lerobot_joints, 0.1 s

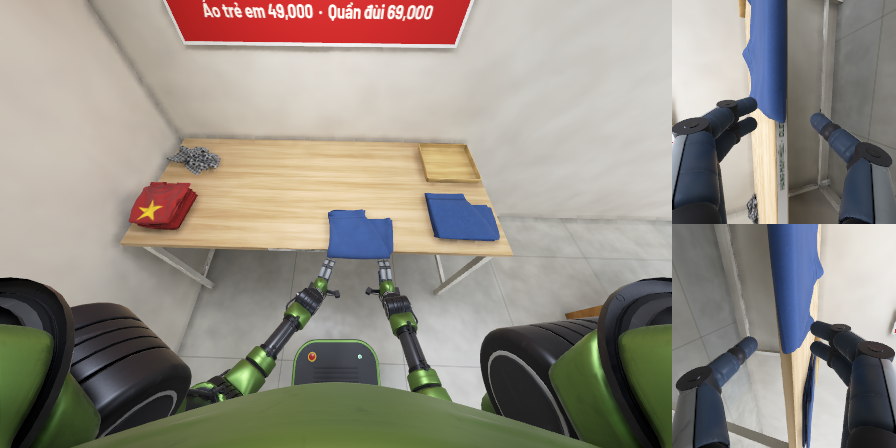R joints -6 -24 93 -3 -36 6, 456 -193 815, 95 4 -30, 30 1 95, 55, tips 0 -37 146, 12 35 147, -12 35 147. L joints -32 -17 87 -9 -40 17, 459 26 813, 89 -34 -31, -29 11 -95, 55, tips 0 37 146, 12 -35 147, -12 -36 146. Torso joints 727. Base. Head 0 57. Camera 101 0 1719, 54 0 -84, 0 -100 0
{"right_j1.pos": -6.1, "right_j2.pos": -24.2, "right_j3.pos": 92.6, "right_j4.pos": -3.4, "right_j5.pos": -36.2, "right_j6.pos": 5.8, "right_grip.pos": 43, "right_thumb_x.pos": 0.0, "right_thumb_y.pos": -36.7, "right_thumb_z.pos": 145.6, "right_index_x.pos": 11.5, "right_index_y.pos": 35.2, "right_index_z.pos": 146.9, "right_middle_x.pos": -11.5, "right_middle_y.pos": 35.1, "right_middle_z.pos": 146.7, "left_j1.pos": -32.4, "left_j2.pos": -16.7, "left_j3.pos": 87.3, "left_j4.pos": -9.3, "left_j5.pos": -39.7, "left_j6.pos": 17.3, "left_grip.pos": 44, "left_thumb_x.pos": 0.0, "left_thumb_y.pos": 36.5, "left_thumb_z.pos": 145.5, "left_index_x.pos": 11.5, "left_index_y.pos": -35.4, "left_index_z.pos": 146.5, "left_middle_x.pos": -11.5, "left_middle_y.pos": -35.7, "left_middle_z.pos": 146.5, "t1.pos": 727.1, "forward.pos": 0.0, "left.pos": 0.0, "turn_left.pos": 0.0, "pan.pos": 0.0, "tilt.pos": 57.3}

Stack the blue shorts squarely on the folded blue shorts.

{"right_j1.pos": -5.2, "right_j2.pos": -22.6, "right_j3.pos": 91.0, "right_j4.pos": -2.6, "right_j5.pos": -36.0, "right_j6.pos": 4.4, "right_grip.pos": 44, "right_thumb_x.pos": 0.0, "right_thumb_y.pos": -37.1, "right_thumb_z.pos": 145.6, "right_index_x.pos": 11.5, "right_index_y.pos": 35.1, "right_index_z.pos": 146.8, "right_middle_x.pos": -11.5, "right_middle_y.pos": 35.1, "right_middle_z.pos": 146.6, "left_j1.pos": -31.8, "left_j2.pos": -15.2, "left_j3.pos": 85.6, "left_j4.pos": -8.9, "left_j5.pos": -39.5, "left_j6.pos": 16.5, "left_grip.pos": 44, "left_thumb_x.pos": 0.0, "left_thumb_y.pos": 36.8, "left_thumb_z.pos": 145.5, "left_index_x.pos": 11.5, "left_index_y.pos": -35.5, "left_index_z.pos": 146.5, "left_middle_x.pos": -11.5, "left_middle_y.pos": -34.9, "left_middle_z.pos": 146.9, "t1.pos": 727.1, "forward.pos": 0.2, "left.pos": -0.2, "turn_left.pos": 0.0, "pan.pos": 0.0, "tilt.pos": 57.3}
